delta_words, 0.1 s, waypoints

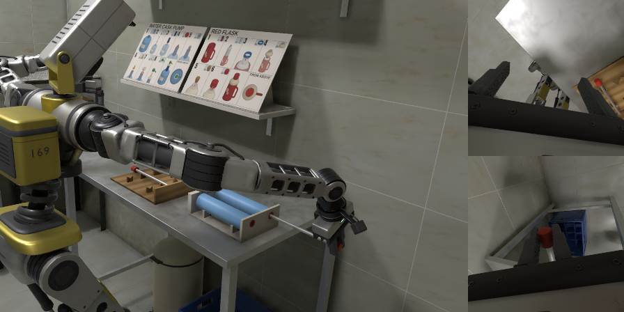R 295 525 923, 29 91 29, -64 41 -65, 21. L -546 358 1556, 0 100 0, 99 0 -13, 110. Base. Camera 573, 2 31 95, 100 -6 0

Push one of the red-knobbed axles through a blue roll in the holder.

R left 53 away 53 tipaway 0 close 21 L right 0 cw 1 B500500500
